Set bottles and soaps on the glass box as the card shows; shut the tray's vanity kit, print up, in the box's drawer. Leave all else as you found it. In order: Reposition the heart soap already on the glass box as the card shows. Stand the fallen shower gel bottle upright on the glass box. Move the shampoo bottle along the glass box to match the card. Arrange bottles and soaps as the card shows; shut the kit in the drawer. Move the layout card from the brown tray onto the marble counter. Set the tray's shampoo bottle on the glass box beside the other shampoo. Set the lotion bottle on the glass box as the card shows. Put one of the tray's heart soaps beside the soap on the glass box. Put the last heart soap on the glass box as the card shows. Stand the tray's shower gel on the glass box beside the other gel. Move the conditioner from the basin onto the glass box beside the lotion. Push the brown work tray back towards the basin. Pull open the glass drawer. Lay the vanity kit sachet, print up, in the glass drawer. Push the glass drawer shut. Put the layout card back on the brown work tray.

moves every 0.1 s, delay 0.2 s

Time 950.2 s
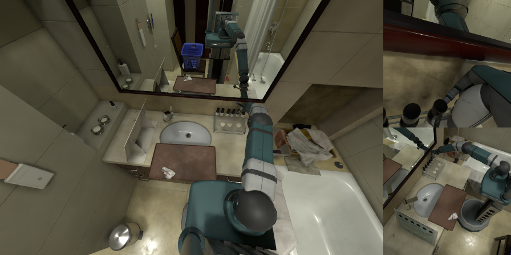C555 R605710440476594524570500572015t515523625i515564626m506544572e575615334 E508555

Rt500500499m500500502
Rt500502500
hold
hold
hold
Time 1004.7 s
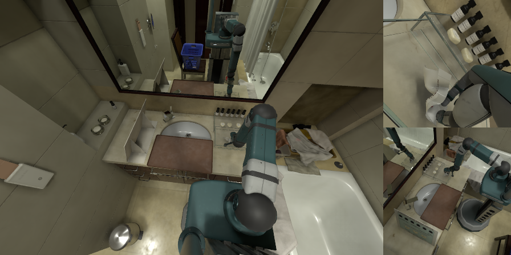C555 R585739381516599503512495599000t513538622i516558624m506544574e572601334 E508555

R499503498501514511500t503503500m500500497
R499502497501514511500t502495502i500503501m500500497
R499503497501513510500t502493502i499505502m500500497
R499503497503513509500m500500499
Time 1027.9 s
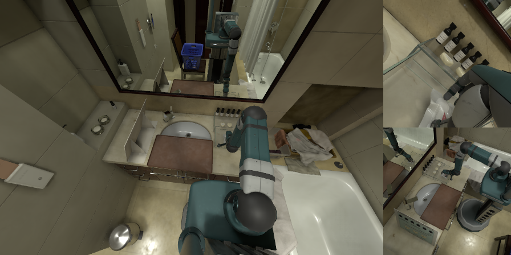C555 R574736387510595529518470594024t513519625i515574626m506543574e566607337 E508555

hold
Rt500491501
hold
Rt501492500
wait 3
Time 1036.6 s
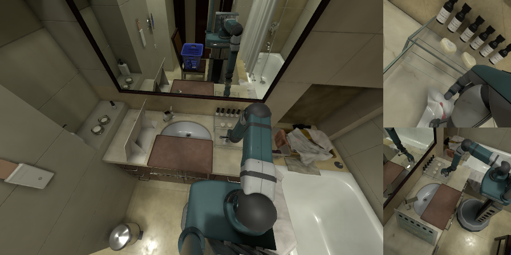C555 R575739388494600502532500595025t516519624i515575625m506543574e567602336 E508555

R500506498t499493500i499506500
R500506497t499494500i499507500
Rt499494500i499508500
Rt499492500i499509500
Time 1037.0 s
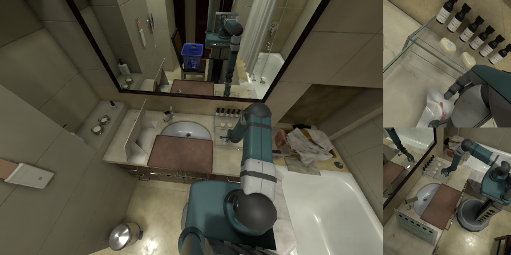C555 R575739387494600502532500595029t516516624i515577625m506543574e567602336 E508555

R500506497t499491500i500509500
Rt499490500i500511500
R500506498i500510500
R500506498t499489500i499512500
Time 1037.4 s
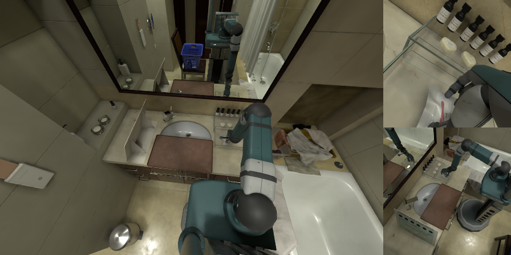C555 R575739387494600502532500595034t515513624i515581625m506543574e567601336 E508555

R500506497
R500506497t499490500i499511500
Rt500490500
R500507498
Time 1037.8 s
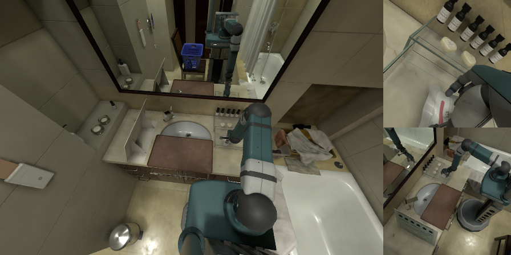C555 R575739386494600502532500595038t515510624i515584625m506543574e567601336 E508555

R500507498
Ri500510499
Rt500489499
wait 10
Ri499510500
Rt500490500
Rt501490499
Rt501495500i500504500
Rt501504500i501495499m500500498
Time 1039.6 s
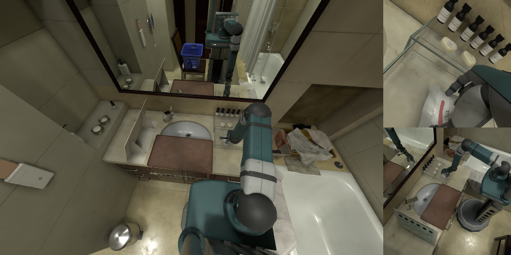C555 R575739386494600502532500595039t515510624i515585626m506543574e567601336 E508555

Rt501513500i501486499m500500497
Rt501519498i502480497
Rt500512499i500489499m500500497
Rt500502500i500499500m500500497
Ri499505501m500500497
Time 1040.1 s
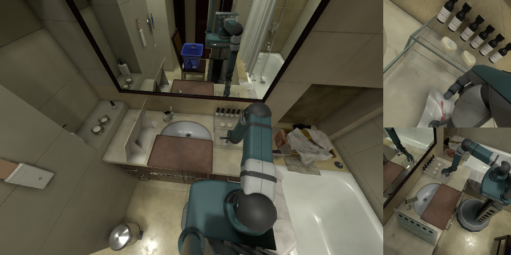C555 R575739386494600501532501595020t516521623i516569624m506543571e567601336 E508555

hold
Ri499504501m500500501
hold
Rt500498501i499503501m500500503
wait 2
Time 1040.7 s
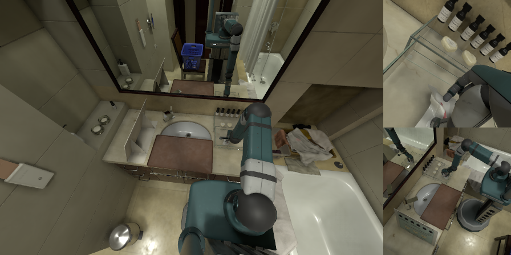C555 R575739386494600501532501595020t515522624i516570624m506543572e567601336 E508555

hold
Rt500499500i500502501m500500502
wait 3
R500496500
R501490499
R503482499499499499500t500498500i499503500
R504478497499497498500t500496501i500505500m500500501
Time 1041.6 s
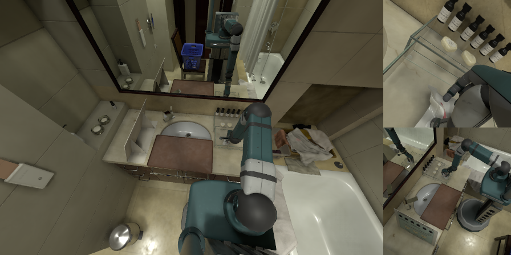C556 R575737385494600501532501595021t515521624i516572625m506543573e567599335 E508555

R509480497499494494500t500494501i500507500
R514487496498490491500
R514491496498490491500t500497500
R510494496499492493500
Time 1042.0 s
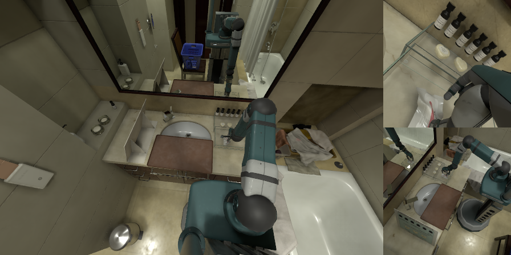C555 R579729384502600499524500597029t515516625i515578625m506543574e568592333 E508555

R506497498
hold
R501500500500500500500
hold
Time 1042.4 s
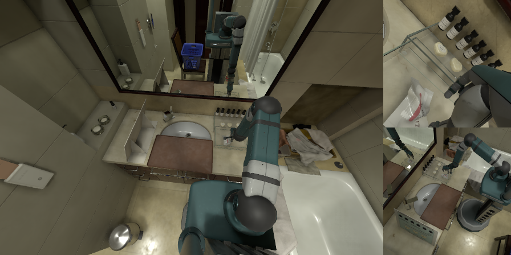C555 R582728383509600499517500599031t515515624i515579625m506543574e569590332 E508555

R500500500500499500500
R498503500500497498500
R497505500500494496500
R495508501499490493500
R493510501499487492500
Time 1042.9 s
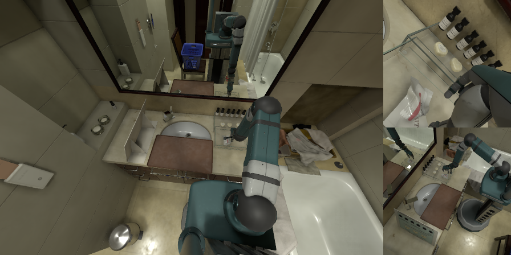C555 R581728383511599499514500599031t515515624i515579625m506543574e569591332 E508555

R493511500499489493500
R495511500500493495500
R498511500
R499513500500499499500
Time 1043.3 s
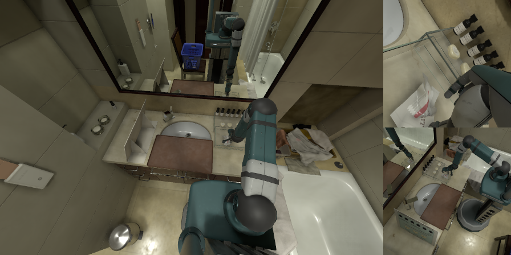C555 R579732383521598500498500600031t515515624i515579625m506543574e567595334 E508555

R500513500
R500512500
R500507500
hold
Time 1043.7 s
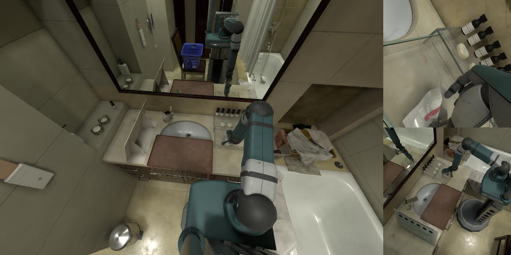C555 R579738383522597501496500600031t515515624i515579625m506543574e567600335 E508555

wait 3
R500502500
R500503500i499500500
R500504499t501500500
hold
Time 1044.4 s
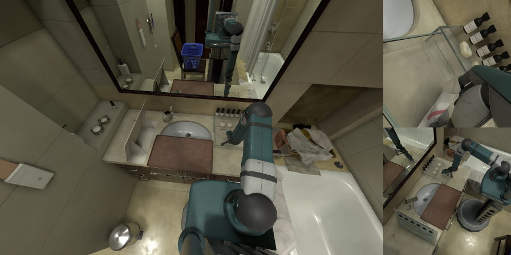C555 R579739383522597501496500600032t514514624i515579625m506543574e567601335 E508555

hold
Rt502500500
hold
Rt503499501i501500501
hold
hold
hold
Rt504500500
Ri501500500
hold
hold
Rt504500500
hold
Ri500499499
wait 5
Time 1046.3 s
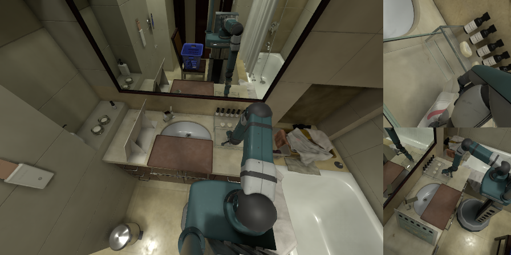C555 R579739383522597501496500600031t515515624i515579625m506543574e567601335 E508555

hold
Ri500500501
hold
Rt503499500
Ri500501500
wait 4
Ri500501500
hold
hold
R500505500t502499501
R500506500t502497501i500503501
Ri500504501
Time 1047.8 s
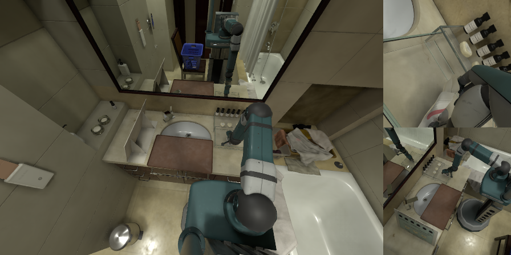C555 R579739383523597501496500600032t515514624i515579625m506543574e567601335 E508555

Rt502495500i500506500
R499507499i500506500
Rt502494500i500506500
hold
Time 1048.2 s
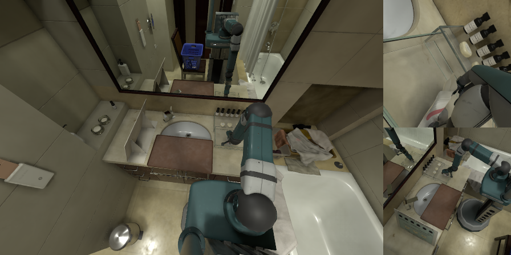C555 R579739384523597501496500600034t515513624i515581626m506543574e567601336 E508555

R500507499t503493501i501507500
R500507500t503493500
Rt503493500i502507499
hold
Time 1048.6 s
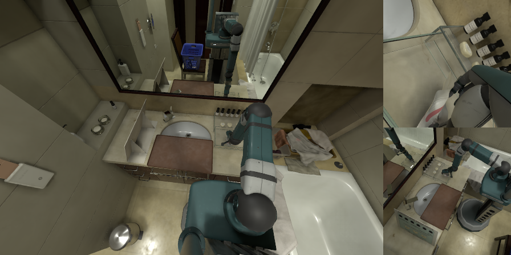C555 R579739384523597501496499600038t515510625i514583626m506543574e567601336 E508555

Rt503493500i502508500
Rt503493500i501508500
Rt503493500
hold
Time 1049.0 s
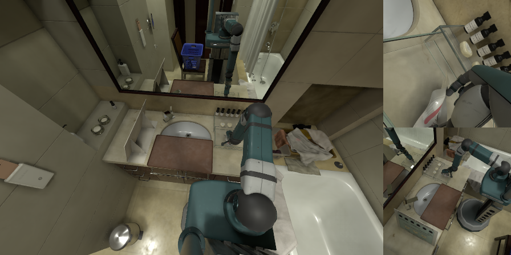C555 R579739384522597501496499600041t515508624i515585625m506543574e567601336 E508555

R499507499t503491500i501509500
hold
R500507500t502490499i501511499
Rt502491499i501510499
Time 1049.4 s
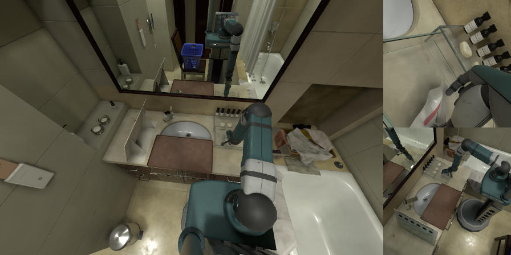C555 R579739384522597501496499600044t516506625i515587625m506543574e567601336 E508555

Rt501491499i501512499
R500507500
Rt501493499
R500508500
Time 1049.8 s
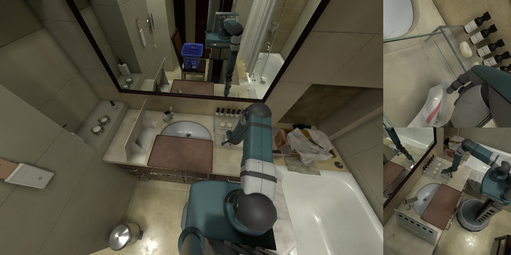C555 R579739385522597501496499600052t516501624i515593626m506543574e567601336 E508555

Rt499502500i500499500
Rt499509501i500492501m500500498
R500507499t500515501i501486501m500500497
Rm500500497
Rt502507500i502492500m500500497
Rt502502500i501496500m500500497
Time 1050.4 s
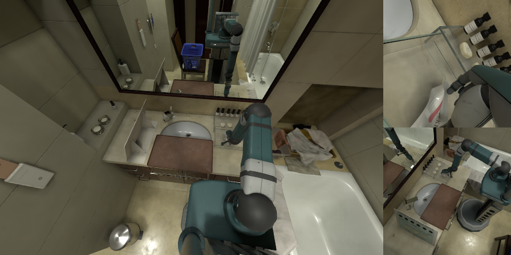C555 R579739385522597502496499600042t514508625i514588626m506543572e567602336 E508555

Rm500500497
Ri501497500m500500497
Rm500501498
Rt502500500i501498500
Rm500500501
Rm500500503
hold
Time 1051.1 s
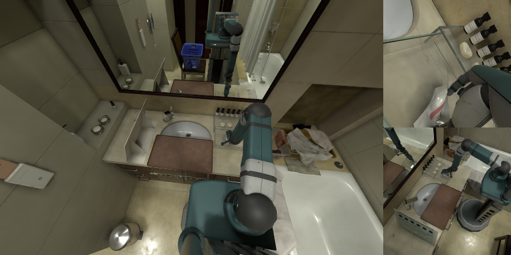C555 R579739385522597502496499600041t513509624i514587625m506544567e567602336 E508555

Rm500500503
hold
Rt502499500i501498500m500500502
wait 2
Rt502500500m500500501
hold
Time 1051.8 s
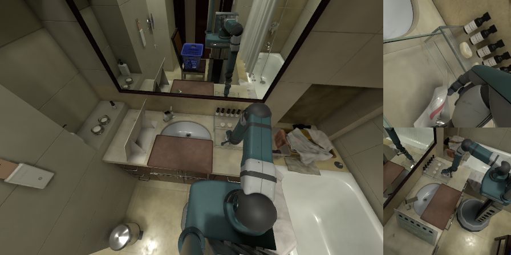C555 R579739385522597502496499600041t513509624i514587625m506544572e567602336 E508555

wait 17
Rm500500501
Rt502496501i501501501
Rt502493500i501505500m500500502
Rt502491500i501506500
Rt502491500i501507500
Rt503491500i501506500
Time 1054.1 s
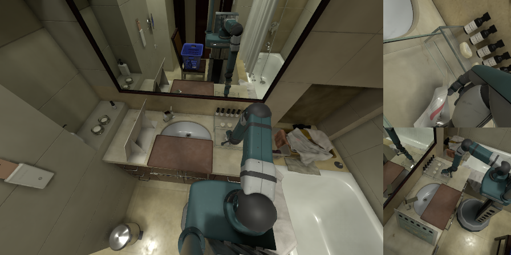C555 R579739385522597502496499600045t513506624i514589625m506544574e567602336 E508555

R500507499t503492500i501506500
Rt504492500i502506500
Rt504490499i502508499
Rt505490499i503509499
Rt505487498i503512498
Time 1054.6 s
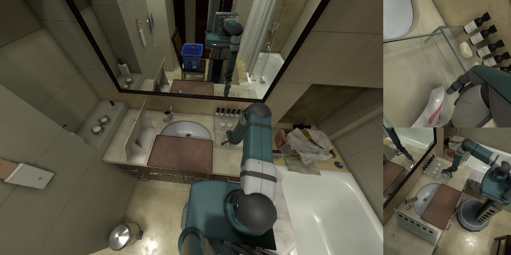C555 R579739385522597502496499600050t513502625i514591626m506544574e567602336 E508555

R500507498t505487498
Rt505487498i502512498
Rt504487498i502512498
Rt502492499i502511498
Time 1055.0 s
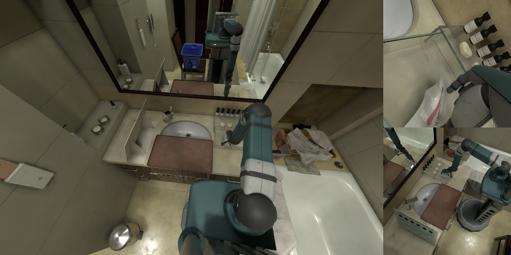C555 R579739385523597502496499600054t515500625i515593626m506544574e567602336 E508555

Rt501502501i501499501
R500505498t499513503i500487503m500500499
Rt500523503i500476504m500500497
Rt500534502i501465503
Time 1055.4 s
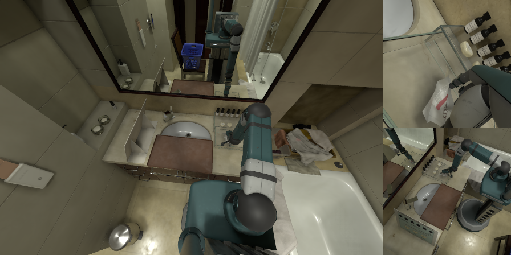C555 R579740384522597501496500600071t516489623i516606624m506544574e567602336 E508555

Rt501537500i502463500m500500497
Rt502525499i502474499m500500497
Rt503516497i503479496m500500497
Rt503520495i503478494m500500497
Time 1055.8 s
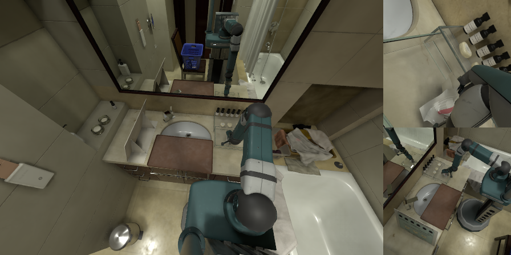C555 R579739385523597502496499600027t514518626i515578627m506544571e567601336 E508555

Rt502513497i501485497m500500497
Rt502506499i500495500m500500497
Rt502499501i499503502m500500497
Rt502499501m500500497
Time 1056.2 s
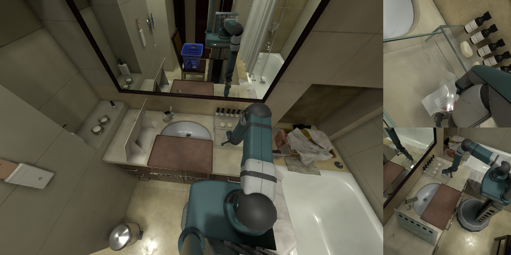C555 R579739384522597501496500600001t513534622i517557622m507544567e567602336 E508555

Rt502498501m500501499
Ri499505502m500500501
Rm500500503
Rt502497501i499506502m500499504
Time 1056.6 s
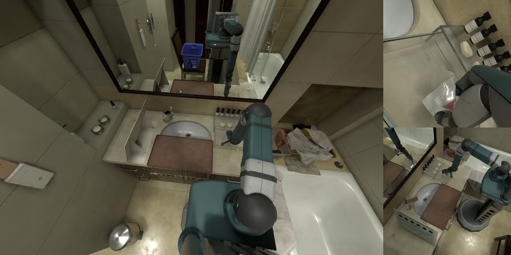C555 R579739384522597501496500600001t513534622i517556623m507544564e567602336 E508555

Rm500500504
Rt502496502m500500504
hold
Rm500500503
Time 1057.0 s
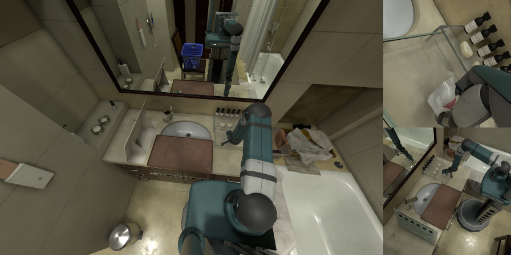C555 R579739384522597501496500600001t513534622i517556623m507544569e567601336 E508555

Ri499506502
hold
hold
Rm499500501
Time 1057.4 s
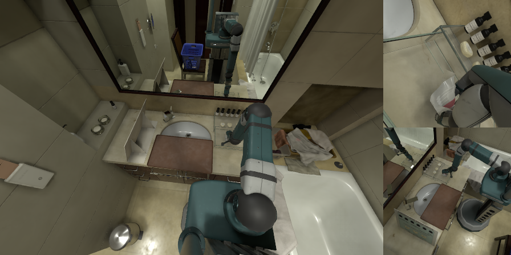C555 R579739384522597501496500600001t513534623i516558623m506544572e567602336 E508555

hold
hold
Rm500500501
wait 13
R500505499t502494501i499508502
R500503499t502493501i499509502m500500501
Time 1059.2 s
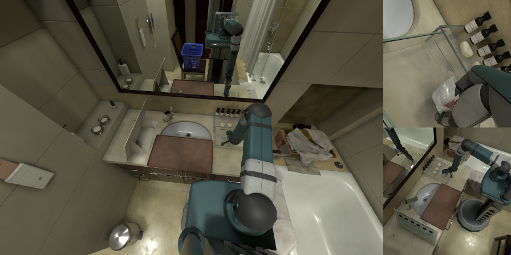C555 R579739384522597501496500600001t513534623i516558623m506544573e567602336 E508555

Rt502483501i499519502m500500502
Rt501483501i499519501
R500504499t501483501i499519501
Rt502487501i500515501
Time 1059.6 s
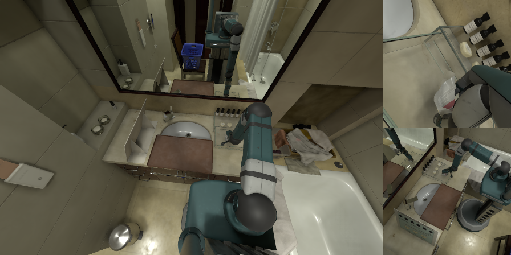C555 R579739384522597501496500600018t514523624i516569625m506544574e567601336 E508555

R500503500t502490501i500511501
Rt503490500i501510500
Rt503492500
Rt503490499i501508499
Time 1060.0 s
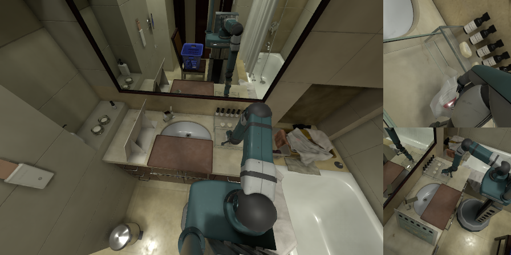C555 R579739384522597501496500600038t514511624i515585625m506544574e567601335 E508555

Ri500505500
Rt503491499i500506500
Ri500503500
Rt501493500i500505500
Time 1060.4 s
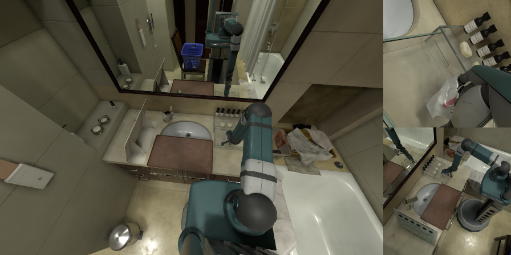C555 R579739384522597501496500600048t516504623i515591625m506544574e567601335 E508555

R500503499t502495500i500503500
Rt502495500i500504500
Rt501498500
Rt500500501i500501500
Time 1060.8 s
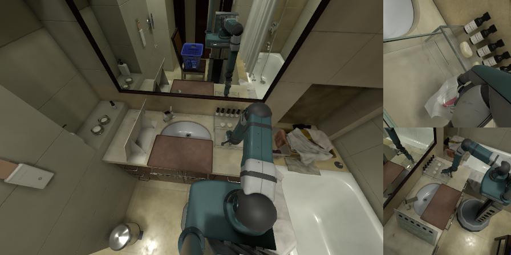C555 R579739384522597501496500600057t517497623i515595625m506544574e567601335 E508555

Rt499506501i500495501
R500503500500500500500t499514501i501487501m500500498
Rt499522501i501479501m500500497
Rt501527500i502474500
